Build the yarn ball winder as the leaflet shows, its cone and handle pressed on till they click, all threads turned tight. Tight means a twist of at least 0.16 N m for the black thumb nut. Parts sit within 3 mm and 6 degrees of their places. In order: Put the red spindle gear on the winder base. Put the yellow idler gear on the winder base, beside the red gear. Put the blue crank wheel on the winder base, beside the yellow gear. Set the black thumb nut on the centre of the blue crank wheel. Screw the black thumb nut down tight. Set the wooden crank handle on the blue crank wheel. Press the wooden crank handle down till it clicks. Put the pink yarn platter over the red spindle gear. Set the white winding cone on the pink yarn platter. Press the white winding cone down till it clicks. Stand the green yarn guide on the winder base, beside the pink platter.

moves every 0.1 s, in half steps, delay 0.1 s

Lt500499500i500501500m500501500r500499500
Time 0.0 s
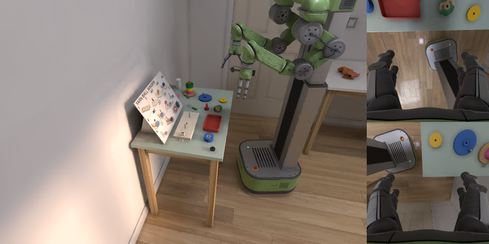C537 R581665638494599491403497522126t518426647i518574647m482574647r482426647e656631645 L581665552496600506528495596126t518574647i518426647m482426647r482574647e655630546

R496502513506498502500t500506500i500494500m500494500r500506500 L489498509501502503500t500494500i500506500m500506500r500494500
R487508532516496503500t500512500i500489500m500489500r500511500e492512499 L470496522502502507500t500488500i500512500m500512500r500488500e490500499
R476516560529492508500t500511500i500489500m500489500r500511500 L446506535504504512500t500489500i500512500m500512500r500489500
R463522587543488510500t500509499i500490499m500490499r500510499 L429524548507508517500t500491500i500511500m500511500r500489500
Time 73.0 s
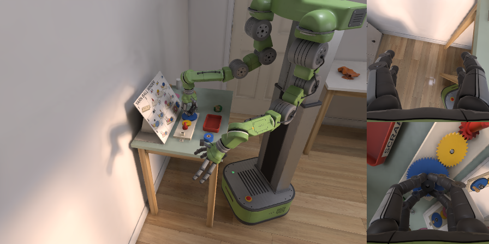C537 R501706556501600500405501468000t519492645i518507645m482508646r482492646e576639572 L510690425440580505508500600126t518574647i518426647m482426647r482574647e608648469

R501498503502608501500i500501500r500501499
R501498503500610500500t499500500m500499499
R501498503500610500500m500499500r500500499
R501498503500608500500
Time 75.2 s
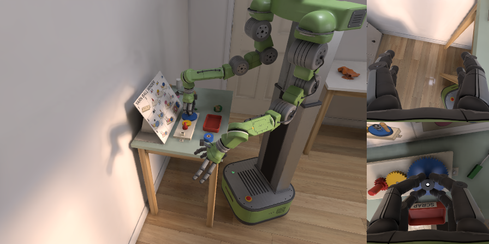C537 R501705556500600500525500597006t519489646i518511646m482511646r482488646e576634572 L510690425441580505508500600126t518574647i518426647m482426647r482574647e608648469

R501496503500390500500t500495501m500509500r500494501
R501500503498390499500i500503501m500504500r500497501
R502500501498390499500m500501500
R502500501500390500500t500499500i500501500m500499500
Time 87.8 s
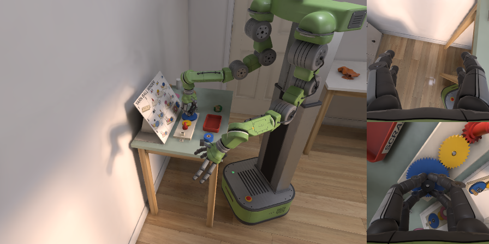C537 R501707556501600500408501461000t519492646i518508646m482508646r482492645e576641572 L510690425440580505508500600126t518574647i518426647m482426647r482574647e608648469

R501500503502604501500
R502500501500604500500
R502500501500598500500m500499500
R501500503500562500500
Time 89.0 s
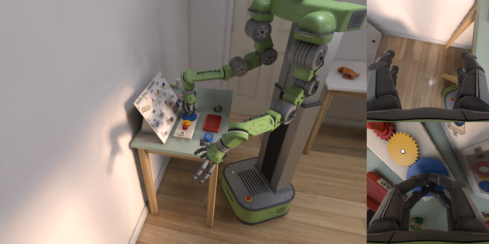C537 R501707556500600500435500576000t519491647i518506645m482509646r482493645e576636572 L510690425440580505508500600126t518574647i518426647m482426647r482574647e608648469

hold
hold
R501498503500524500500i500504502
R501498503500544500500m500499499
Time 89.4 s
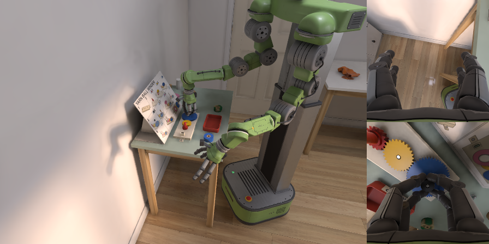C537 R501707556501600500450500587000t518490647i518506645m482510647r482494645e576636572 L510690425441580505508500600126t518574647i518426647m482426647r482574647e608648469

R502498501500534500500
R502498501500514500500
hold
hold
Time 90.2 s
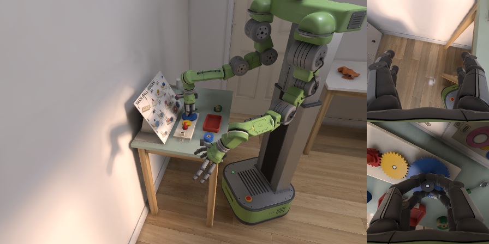C537 R501707556500600500483501599000t518489647i518503644m482511647r482496644e576634572 L510690425441580505508500600126t518574647i518426647m482426647r482574647e608648469

R500498500500506500500
hold
hold
R498498499500524500500
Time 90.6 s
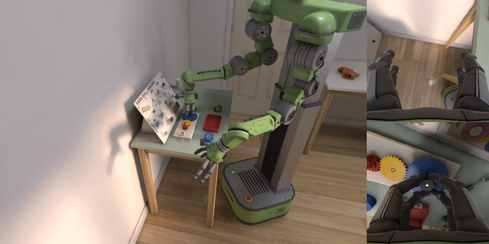C537 R501707557500600500490500599004t519488648i518508646m482510646r482496644e576634572 L510690425440580505508500600126t518574647i518426647m482426647r482574647e608648469

R498498499500544500500
R498498499500534500500t499503498r500494502
R498498499500514500500
Rt500502499m500499500
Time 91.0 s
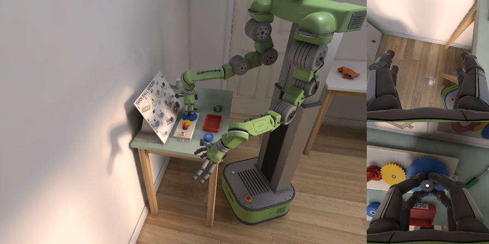C537 R501707556500600500510500600002t518489647i518508646m482510646r482495644e575633572 L510690425440580505508500600126t518574647i518426647m482426647r482574647e608648469

Ri500502500
R499498502500504500500t500504499i500499500m500496499r500498501
R500498500500524500500
R500498500499540502500t500503499m500497499r500497501
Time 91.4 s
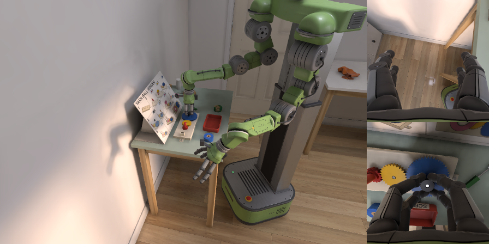C537 R501707556501600500512499599002t519489647i518507645m482509646r482495644e575633572 L510690425440580505508500600126t518574647i518426647m482426647r482574647e608648469

R500498500499532502500i500502501
R500498500500514500500t500504499m500499500r500494503
Ri500504501r500493503
Rt500503499
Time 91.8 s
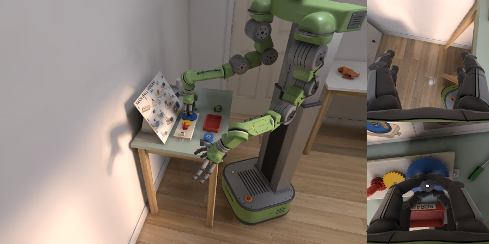C537 R501707556500600500531500595000t519490647i518505645m482509646r482497643e575632572 L510690425440580505508500600126t518574647i518426647m482426647r482574647e608648469

R499498502500504500500r500492503
R499498502500520500500i500504501
R500496500500534500500i500505502
R500496500500528500500
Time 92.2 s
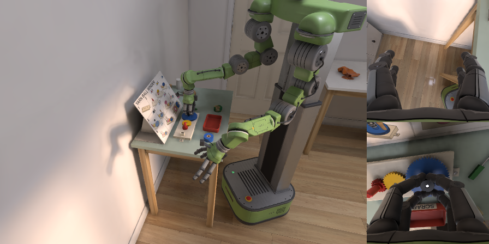C537 R501707556501600500536499593000t519490647i518504644m482509647r482498643e575632572 L510690425440580505508500600126t518574647i518426647m482426647r482574647e608648469

hold
hold
Rt500503499i500505502m500499499r500492503
R499494502t500501500i500502501m500499500r500497501
Rt500499500i500501500m500501500r500499500
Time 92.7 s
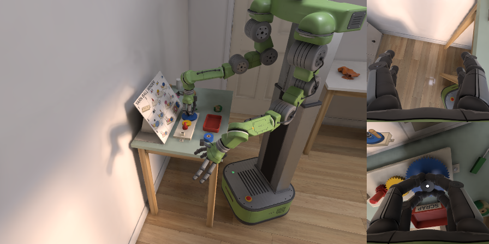C537 R501707556501600500546499589000t519488648i518503644m482510647r482500643e575632571 L510690425440580505508500600126t518574647i518426647m482426647r482574647e608648469

Rt500499500i500502500m500501500r500498500
Rt500498500i500503500m500502500r500496501e506538500
Rt500497500i500504500m500503500r500495501e506538500
R499490502t500495499i500510501m500506500r500488502
R499484502t500495499i500516502m500506500r500481504
R500480500i500520503r500476506
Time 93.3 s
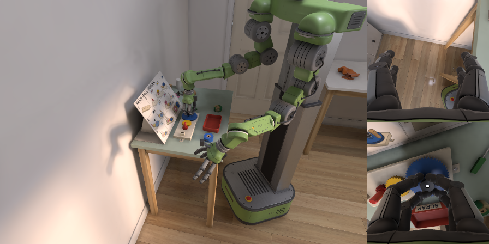C537 R501707556501600500546499589004t519484647i518504644m482515647r482501640e575632572 L510690425441580505508500600126t518574647i518426647m482426647r482574647e608648469

R500476500i500522503r500472507
R500470500i500522503r500468508
R501478503i500504501r500480504
R501482503i500496500r500501501
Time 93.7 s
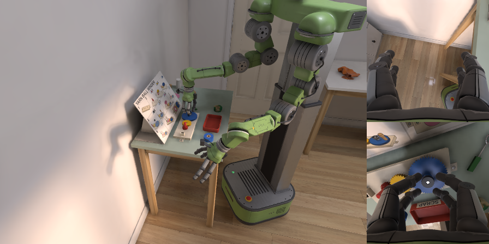C537 R501703556500600500547500588028t519481647i518525647m482518647r482474647e575630572 L510690425440580505508500600126t518574647i518426647m482426647r482574647e608648469

R501482503i500493500r500510499
R502488501
Rr500506499
Re504546499
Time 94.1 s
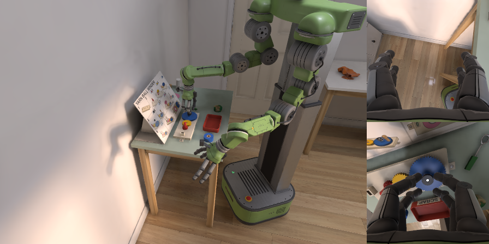C537 R501700556501600500548499588022t519481647i518519647m482518647r482480647e576630572 L510690425441580505508500600126t518574647i518426647m482426647r482574647e608648469

Re504546499
hold
hold
R491482522499492502500t500498500i500502500m500503500r500498500
R480464548499484502500t500492500i500508500m500508500r500492500
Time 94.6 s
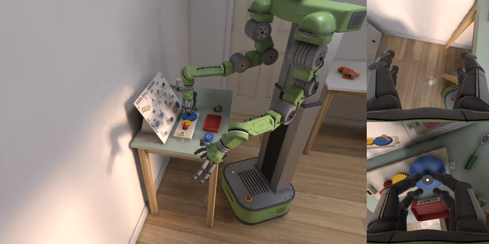C537 R501700556501600500548499588021t519481647i518518647m482518647r482482647e575630572 L510690425441580505508500600126t518574647i518426647m482426647r482574647e608648469

R470448577500476500500t500487500i500513500m500513500r500487500
R466442596501468498500t500484500i500517500m500517500r500483500
R464444608500466500500t500488500
R466450615500466500500
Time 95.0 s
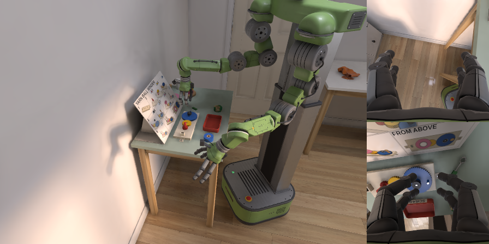C537 R495690571501600500532500595046t519469647i518530647m482530647r482470647e572628575 L510690425440580505508500600126t518574647i518426647m482426647r482574647e608648469

R469458620501470503500
R472464622502476507500
R474472624503486516500
R472478623504496527500
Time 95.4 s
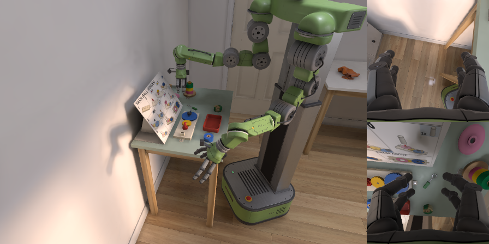C537 R488681596499600500511501599059t519462647i518537647m482537647r482463647e564625582 L510690425440580505508500600126t518574647i518426647m482426647r482574647e608648469

R472488623503500535500
R472498623504500539500
R468510622505500542500
R464520621505502542500
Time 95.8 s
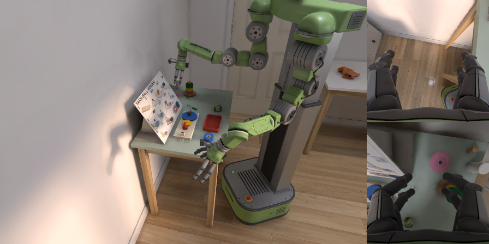C537 R482679619481598500508501600059t519462647i518537647m482538647r482463647e565629590 L510690425440580505508500600126t518574647i518426647m482426647r482574647e608648469

R460536615506502538500
R456548608506502534500
R451564598503502522500
R450572587502502513500
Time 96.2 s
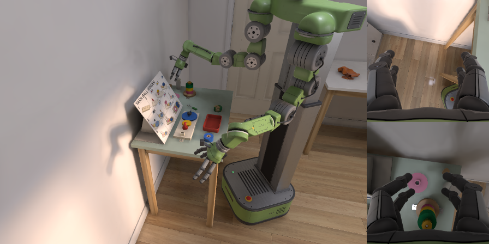C537 R472685647453588503508501600059t519462647i518537647m482538647r482463647e564635600 L510690425440580505508500600126t518574647i518426647m482426647r482574647e608648469

R455568565
R465558543
R481534519
hold
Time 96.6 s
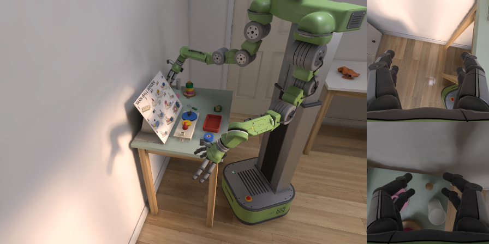C537 R463698662449586503508501600059t519462647i518537647m482538647r482463647e554634611 L510690425441580504508500600126t518574647i518426647m482426647r482574647e608648469

hold
hold
hold
hold
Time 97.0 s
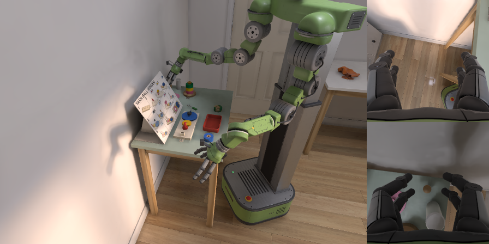C537 R462701663448585504509500600059t519462647i518537647m482538647r482463647e553634612 L510690425440580504508500600126t518574647i518426647m482426647r482574647e608648469

R499500497
R499500496
hold
hold
